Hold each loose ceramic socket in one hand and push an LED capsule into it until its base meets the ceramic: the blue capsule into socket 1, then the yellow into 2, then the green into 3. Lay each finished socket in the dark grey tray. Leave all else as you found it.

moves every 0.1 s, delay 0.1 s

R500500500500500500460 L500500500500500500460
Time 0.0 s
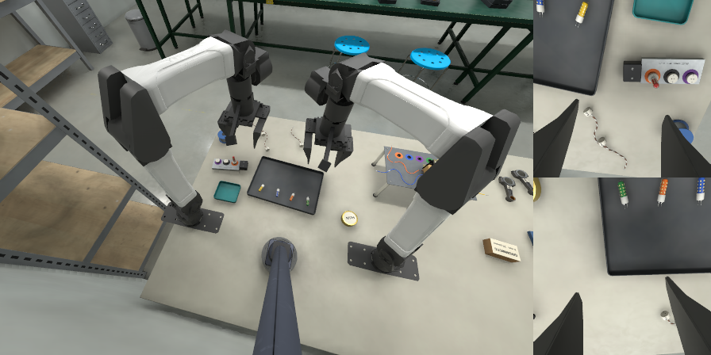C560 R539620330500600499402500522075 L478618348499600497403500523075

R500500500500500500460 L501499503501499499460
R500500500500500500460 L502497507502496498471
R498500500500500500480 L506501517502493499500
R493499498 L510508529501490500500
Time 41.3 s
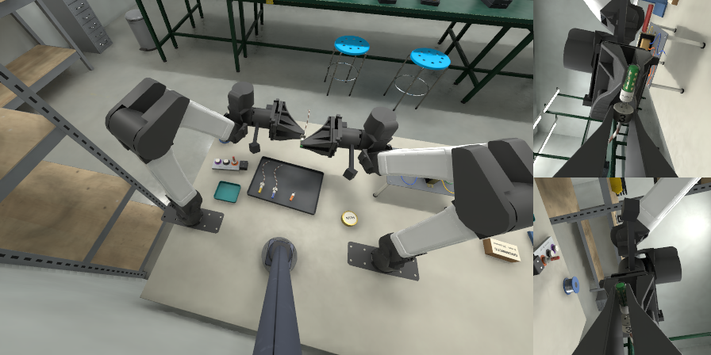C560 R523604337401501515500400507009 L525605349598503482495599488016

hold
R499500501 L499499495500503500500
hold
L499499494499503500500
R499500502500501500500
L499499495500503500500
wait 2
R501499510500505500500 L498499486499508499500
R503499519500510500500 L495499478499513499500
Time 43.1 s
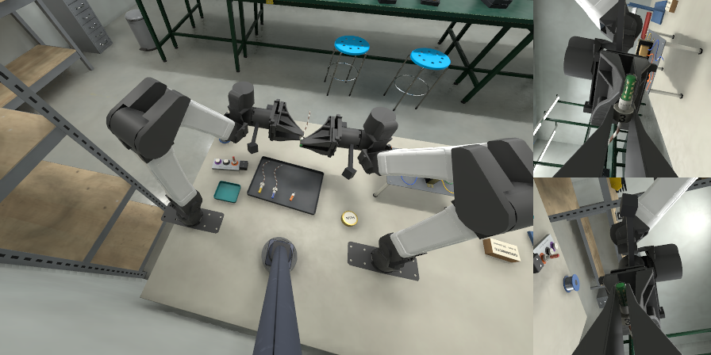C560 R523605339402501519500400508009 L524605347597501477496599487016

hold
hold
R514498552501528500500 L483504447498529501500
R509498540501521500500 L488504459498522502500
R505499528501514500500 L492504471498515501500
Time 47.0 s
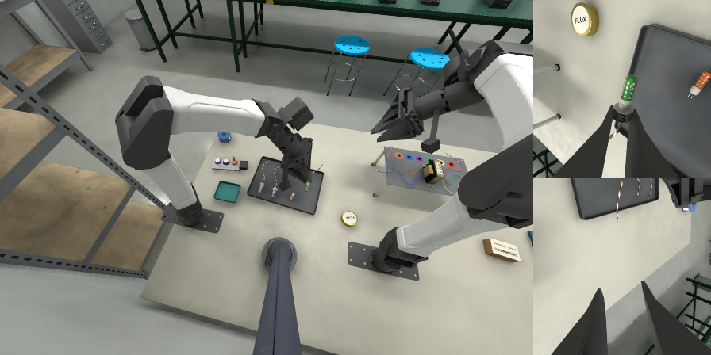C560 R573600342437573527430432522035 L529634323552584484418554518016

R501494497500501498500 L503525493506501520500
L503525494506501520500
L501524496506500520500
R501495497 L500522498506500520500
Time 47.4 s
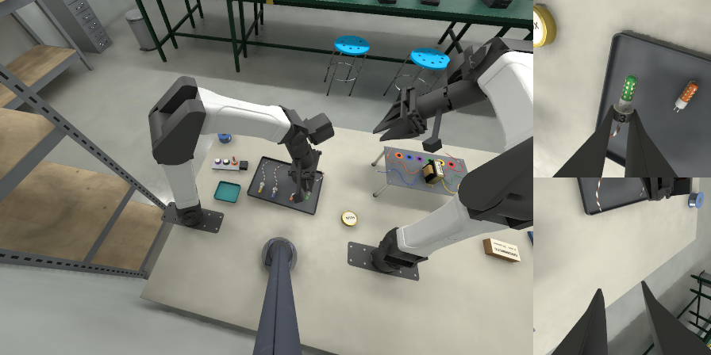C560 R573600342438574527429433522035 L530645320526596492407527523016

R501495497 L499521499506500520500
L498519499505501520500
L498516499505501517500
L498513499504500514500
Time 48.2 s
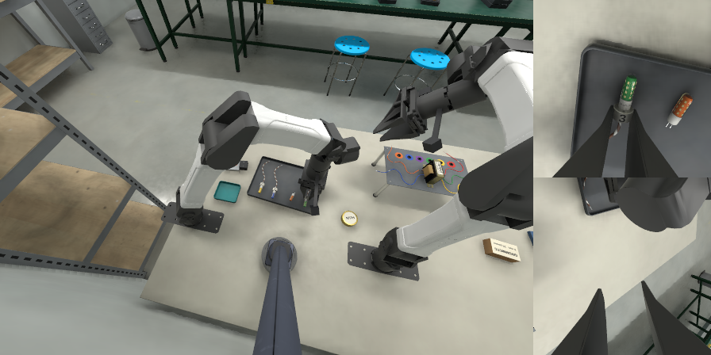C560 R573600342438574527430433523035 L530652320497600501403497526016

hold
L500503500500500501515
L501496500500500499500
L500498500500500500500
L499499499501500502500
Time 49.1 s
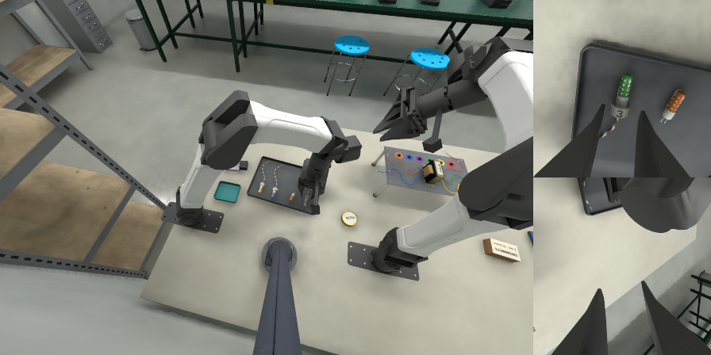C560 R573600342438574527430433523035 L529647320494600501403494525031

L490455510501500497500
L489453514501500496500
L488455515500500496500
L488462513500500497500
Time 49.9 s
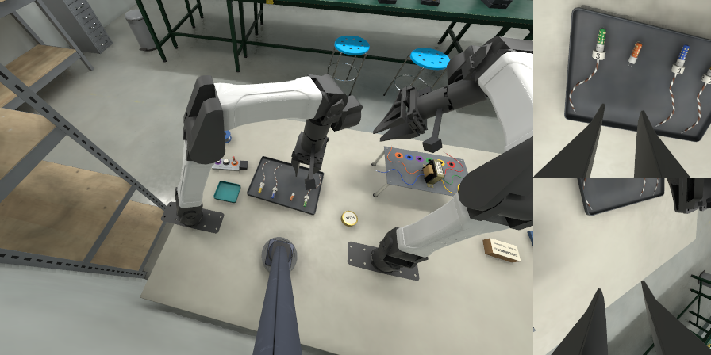C560 R573600342438574527430433523035 L521625327497600501403497525031

L500491500
L500491500
hold
hold
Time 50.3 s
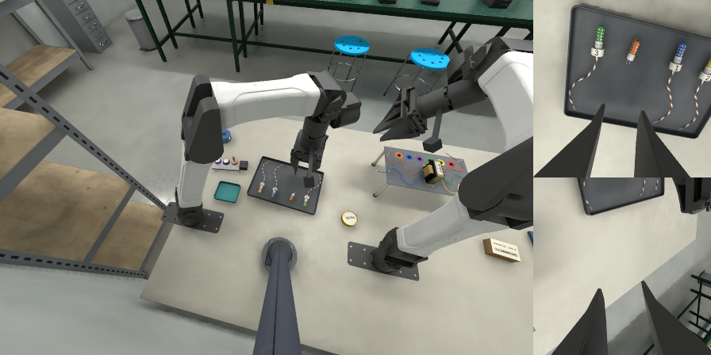C560 R573600342438574527430433523035 L521625327497600501403497525031

hold
hold
hold
hold
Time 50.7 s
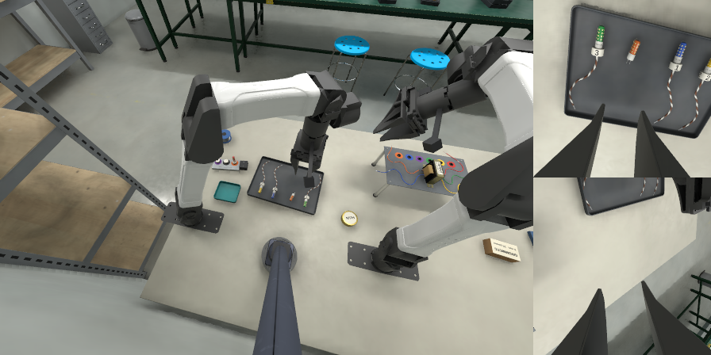C560 R573600342438574527430433523035 L521625327497600501403497525031

hold
hold
hold
hold
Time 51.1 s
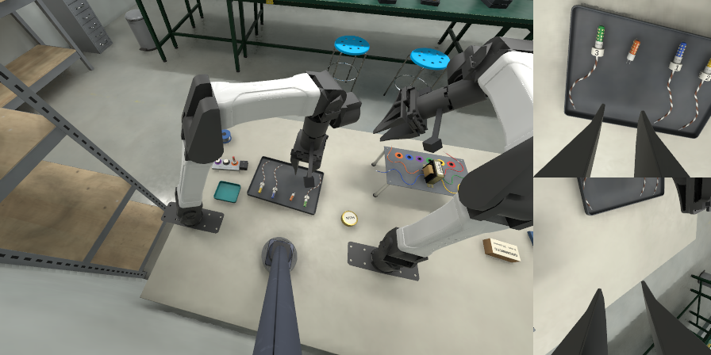C560 R573600342438574527430433523035 L521625327497600501403497525031

done
